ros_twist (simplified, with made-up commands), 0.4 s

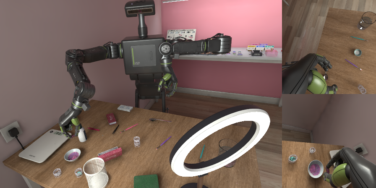R 630 -302 133, -1 -1 -100, 50 -86 0, 4, tips 15 33 124, 15 60 125, 7 44 70, -10 40 62, -22 40 57. L 402 126 226, 43 -48 -77, 29 -73 62, 47, tips 15 -16 124, 24 -77 125, 6 -78 125, -10 -40 66, -21 -39 59. Base. Camera 1202 111 621, -89 -12 -45, -10 99 -8

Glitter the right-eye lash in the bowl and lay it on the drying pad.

right_twist: {linear: {x: 0.000, y: -0.003, z: -0.001}, angular: {x: 0.01, y: 0.00, z: 0.00}}
right_gripper: {position: 0.002}
right_thumb: {thumb_x: 0.000, thumb_y: 0.000, thumb_z: 0.000}
right_index: {index_x: 0.000, index_y: 0.000, index_z: 0.000}
right_middle: {middle_x: 0.000, middle_y: 0.000, middle_z: 0.000}
right_ring: {ring_x: 0.000, ring_y: 0.000, ring_z: 0.000}
right_little: {little_x: 0.000, little_y: 0.000, little_z: 0.000}
left_twist: {linear: {x: 0.000, y: -0.003, z: 0.000}, angular: {x: 0.01, y: 0.00, z: 0.00}}
left_gripper: {position: 0.047}
left_thumb: {thumb_x: 0.000, thumb_y: 0.000, thumb_z: 0.000}
left_index: {index_x: 0.000, index_y: 0.000, index_z: 0.000}
left_middle: {middle_x: 0.000, middle_y: 0.000, middle_z: 0.000}
left_ring: {ring_x: 0.000, ring_y: 0.000, ring_z: 0.000}
left_little: {little_x: 0.000, little_y: 0.000, little_z: 0.000}
cmd_vel: {linear: {x: -0.030, y: 0.085}, angular: {z: -0.028}}
